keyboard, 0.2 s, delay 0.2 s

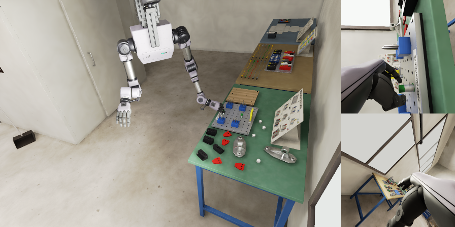R -368 747 943, -6 84 -54, 14 -53 -84, 96, tips 15 -12 123, 26 105 124, 5 106 125, -16 106 122, -40 102 103. L 330 1111 1452, 79 58 20, -37 19 91, 17, tips 15 -24 124, 22 -69 126, 5 -44 74, -11 -40 66, -27 -37 59. Base. Camera 1152, -8 60 80, 99 13 0

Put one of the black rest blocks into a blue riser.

L> d1 r12
